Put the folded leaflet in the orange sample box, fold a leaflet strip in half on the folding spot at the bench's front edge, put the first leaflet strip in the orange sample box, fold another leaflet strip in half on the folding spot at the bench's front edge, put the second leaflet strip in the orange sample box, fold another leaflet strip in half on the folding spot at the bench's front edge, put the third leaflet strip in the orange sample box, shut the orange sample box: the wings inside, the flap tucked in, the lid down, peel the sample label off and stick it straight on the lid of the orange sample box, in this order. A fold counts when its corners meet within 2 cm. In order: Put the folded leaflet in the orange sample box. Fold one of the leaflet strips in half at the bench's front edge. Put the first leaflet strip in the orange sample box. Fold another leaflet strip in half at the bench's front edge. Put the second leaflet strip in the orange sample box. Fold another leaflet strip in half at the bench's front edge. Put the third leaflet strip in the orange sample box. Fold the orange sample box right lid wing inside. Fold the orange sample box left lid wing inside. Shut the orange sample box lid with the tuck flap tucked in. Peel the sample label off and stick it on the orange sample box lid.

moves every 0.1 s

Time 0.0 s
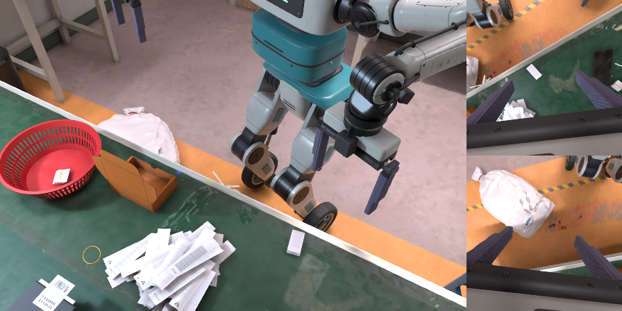C548 R421668533500600499562500421128e446612604 L558659370500600500562500422128e622588407

hold
B504500503
B514500509
B528500518
B541501526
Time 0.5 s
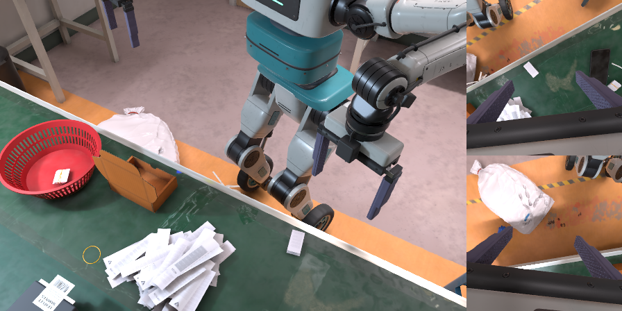C548 R417667526499600499564500423128e439612597 L557658366500600500565500424128e621588406

R499501498 B551502532
L501501499 B557502536
B560502538
B559502538
B554502536
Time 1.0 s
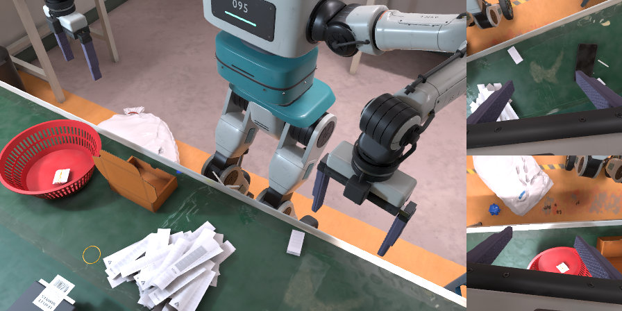C548 R395668485500600499574500432128e407611559 L556659346500600500574500433128e614588394

B547502531
B537501524
L500499501 B525500516
L499499501 B511500508
R500499502
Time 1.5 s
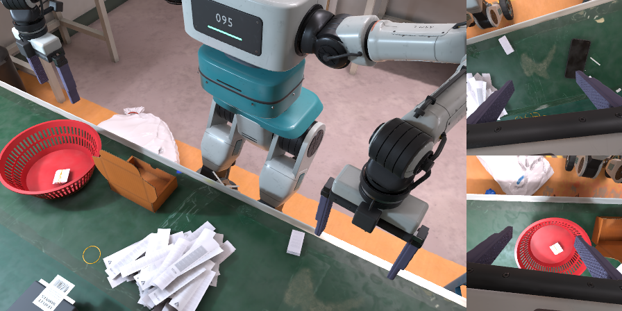C548 R385668460500600500579500439128e391611534 L557659335500600500580500439128e611588387

hold
hold
hold
hold
hold
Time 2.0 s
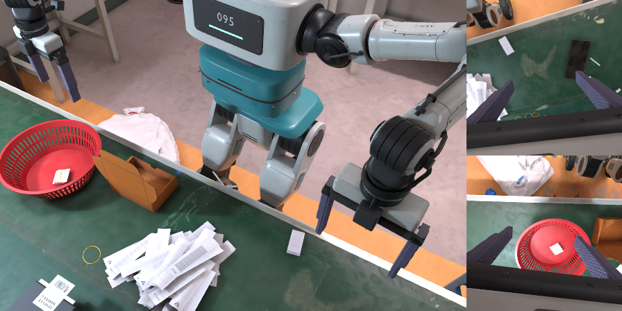C548 R385668461500600499579500439128e392612535 L557659335500600500579500439128e611588388

R495497500497503504500
R490494499494507509500
R485491499491512513500
R480488499489515516500
R478487499488516518500
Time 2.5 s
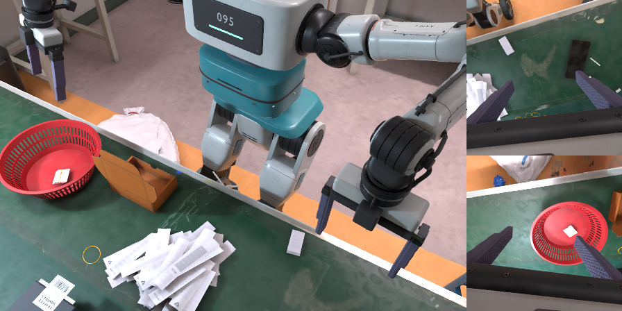C548 R378663460477596487565505424128e394613542 L557659335500600500579500439128e611588387

R478486499488516518500
R478485499488516518500
R478485500488515519500
R479485501488515518500
R481486502489514517500
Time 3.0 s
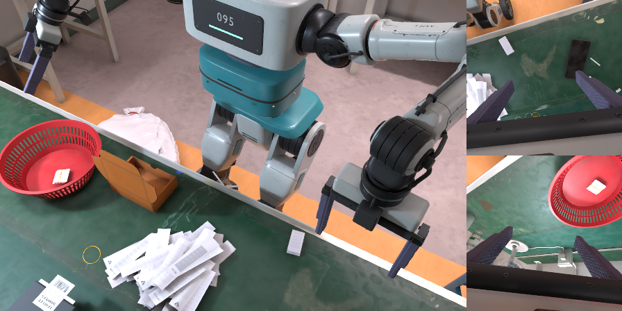C548 R366655460441578479537503407128e397614548 L557659335500600500579500439128e611588387

R486489501491511513500
R491493500494507508500
R495496500498503504500
R499499500500501501500
hold
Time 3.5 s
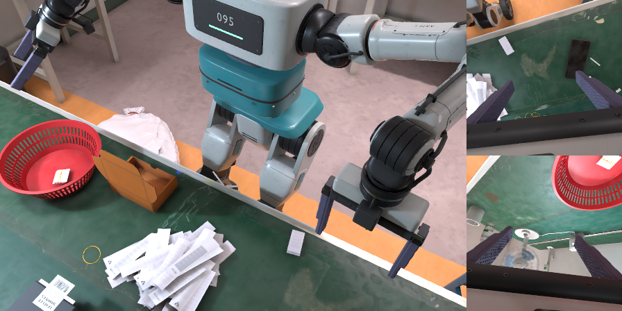C548 R362652461431570480528500404128e397615548 L557659335500600500579500439128e611588387

hold
hold
hold
R500501501
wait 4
L501502499499500499500
L503504498498501498500
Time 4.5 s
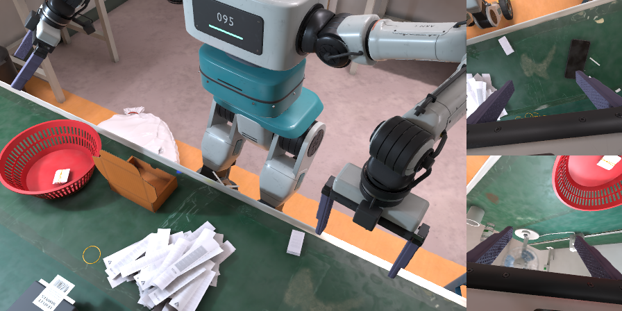C548 R362652461431570480528500404128e397615548 L557659335500600500579500439128e611588388

L506507496497501497500
L509510494496502497500e500497502
L511512493495503495500
L513513493494503494500
L514516492493504493500e501497503
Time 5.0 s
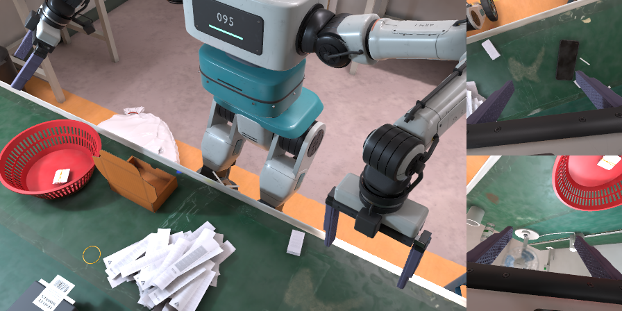C548 R362652461431570480528500404128e397615548 L562664332507599492577489437128e611587388

L516518491492506493500e499494503
L517518491492508492500e501494504
L517518491492509492500e502496504
L517519491491511493500e502495506
L514519491490513495500e503495507
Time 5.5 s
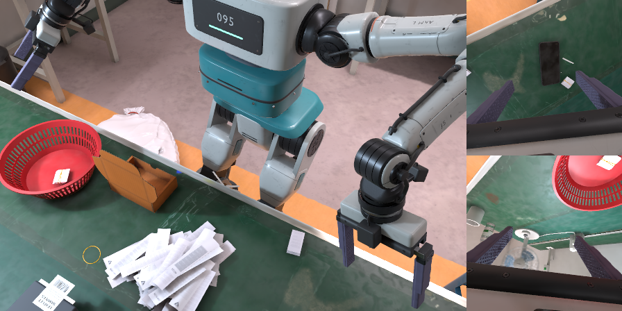C548 R362652461431570480528500404128e397615548 L572675327519594474562467429128e612584390

L508517490489515497500e503495507
L500516488488517500500e504496507
L491515489488518503500e505497508
L482512492489521506500e505498508
L473508496490526507500e507500509
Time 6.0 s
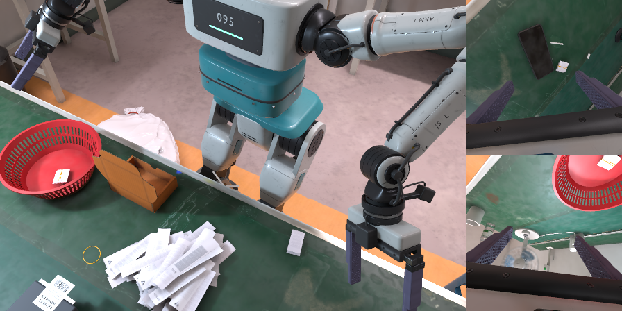C548 R362652461431570480528500404128e397615548 L570684321504586449538452421128e614582395

L461502500489532507500e510503509
L450494503487539506500e512508509
L441485506483544503500e513513507
R500500500 L436478512479548500500e514517506
L435474520475551499500
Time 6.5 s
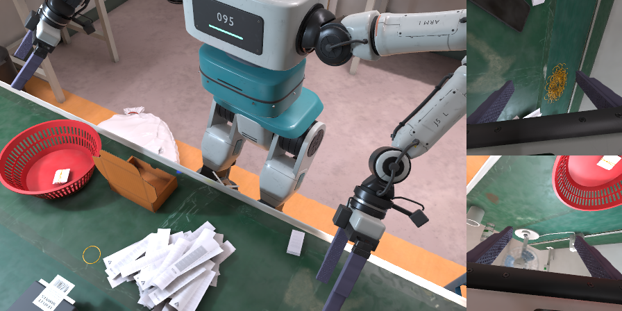C548 R362652461431570480528500404128e397615548 L541679324455569443481431431128e620588399

L437472529471551498500
L441474541468551497500
L447478551466551497500
L456483558465551497500
L466490563464550497500
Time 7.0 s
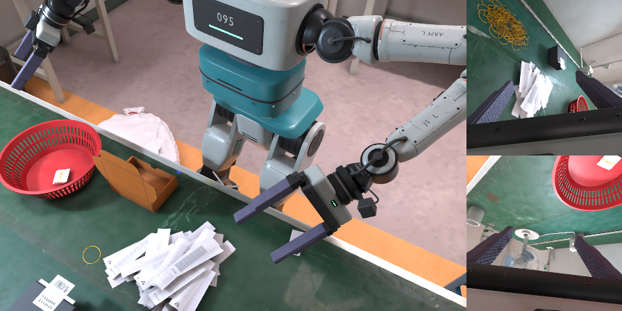C548 R362652461431570480528500404128e397615548 L511666348415546475448417523128e625599399

L476497566463549498500e503523496
L486504566463549498500e502524495
L496512562463548498500e501521494
L506519556464546498500e498519493
L513524548466545498500e496517491
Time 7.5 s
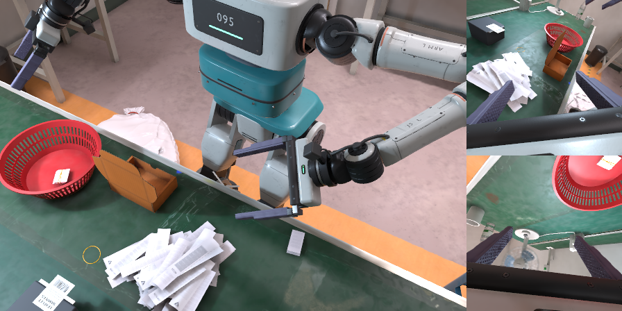C548 R362652461431570480528500404128e397615548 L505670383417550523505466594128e626610396

L519528538467544497500e494515489
L524531527468543496500e494513489
L528531516469541496500e494512489
L529530506471538495500e493511490
L529527497473536494500e493510490
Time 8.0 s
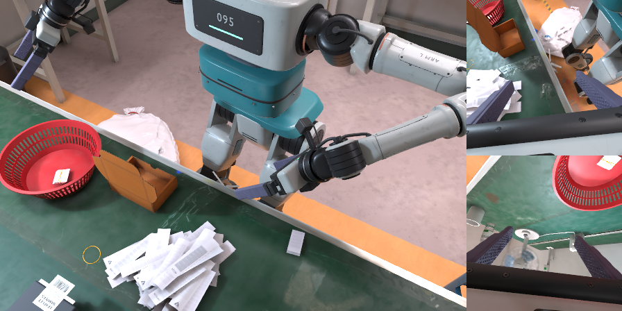C548 R362652461431570480528500404128e397615548 L519686396449576540574516565128e623616391

L528524490475533493500
L527520484477530492500
L525516480480528492500
L522512477482525492500
L519509475483522492500e493504492
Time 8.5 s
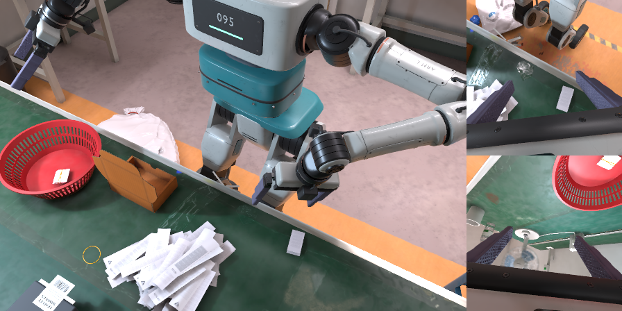C548 R362652461431570480528500404128e397615548 L532696388478594527597520510128e619621387

L516505476485519492500e494502492
L513503478487516493500e495501493
L511501481489513494500e496500494
L509499484491511495500
L507499487493508496500
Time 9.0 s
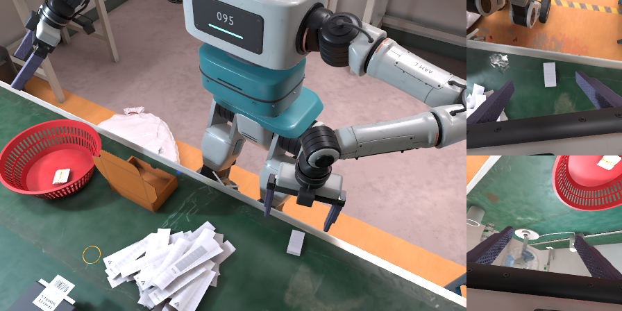C548 R362652461431570480528500404128e397615548 L540698375496600505596505473128e616621384

L505499491495505497500
L502499494497503498500
hold
hold
hold
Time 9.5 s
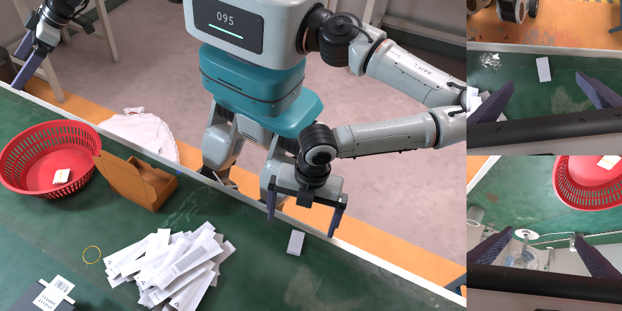C548 R362652461431570480528500404128e397615548 L541697372500600500595500468128e615621383

L501509501500500500460
L501517502500500500460
L500521502500500500460
L500522502500499500460
L501522502500499500460
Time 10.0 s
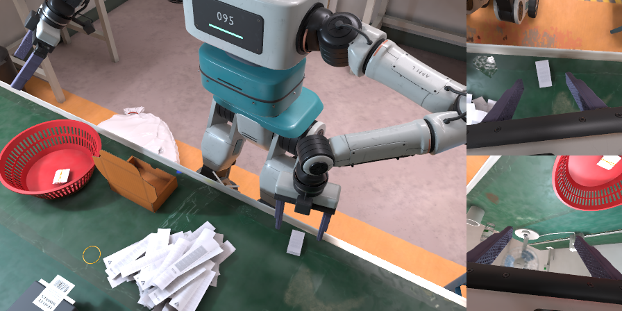C548 R362652461431570480528500404128e397615548 L541706373500600500595500468078e614623383

L500521501500500500468
L500518501
L500514501
L500512500
L500511500e497500497
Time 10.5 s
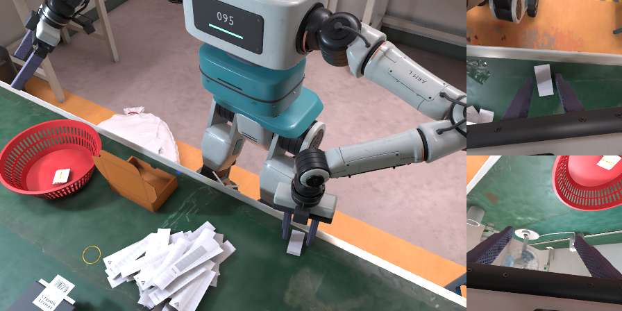C548 R362652461431570480528500404128e397615548 L542715374500600500595500468046e613626382

L500506500
hold
hold
hold
L499501500
L499503499
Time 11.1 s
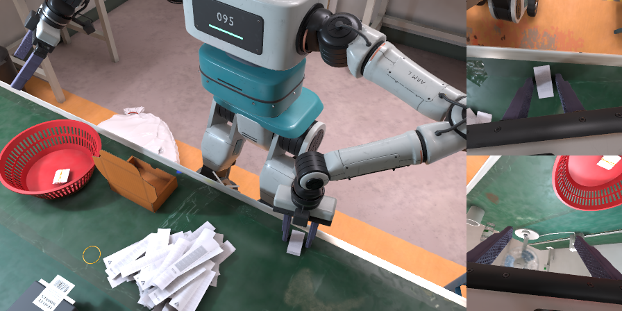C548 R362652461431570480528500404128e397615548 L541717374500600500595500468046e612626381

hold
hold
hold
L500502500
L500503500
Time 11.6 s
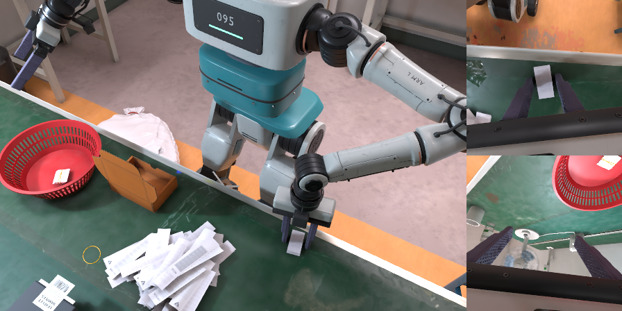C548 R362652461431570480528500404128e397615548 L541718373500600500595500468046e612626381

hold
L500501500
hold
hold
L500500500
L500499500500500500481
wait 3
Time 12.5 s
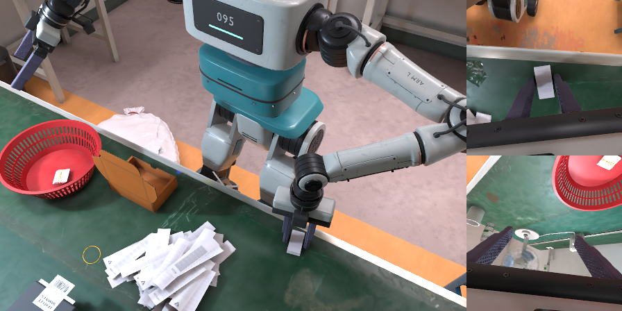C548 R362652461431570480528500404128e397615548 L541718373500600500595500468030e612626381

hold
hold
L500499500
L500489500
L500478500
L500474500
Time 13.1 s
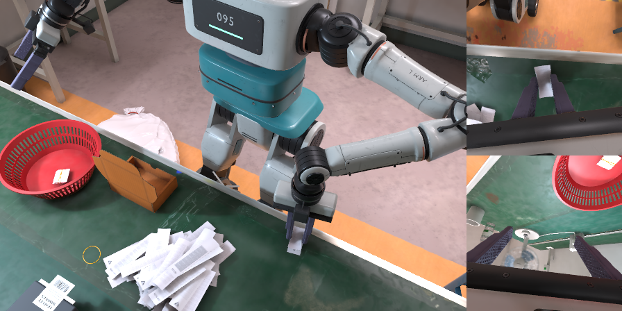C548 R362652461431570480528500404128e397615548 L541712373500600500595500468027e613625381

L500477500
L500487500
L500496500
hold
hold
hold
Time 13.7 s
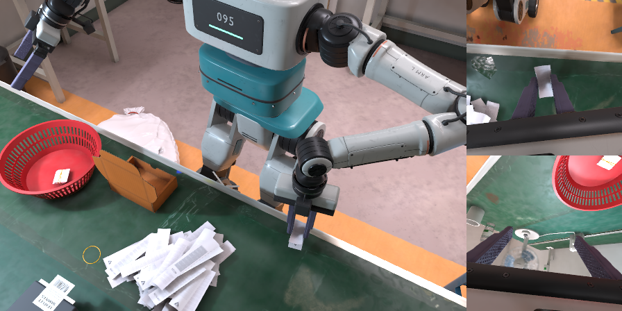C548 R362652461431570480528500404128e397615548 L541707373500600500595500468027e614623382

L488499504499501500500
L474497509499503500500
L462495512498505501500
L454494514497506502500
L451493516497507501500e452511473
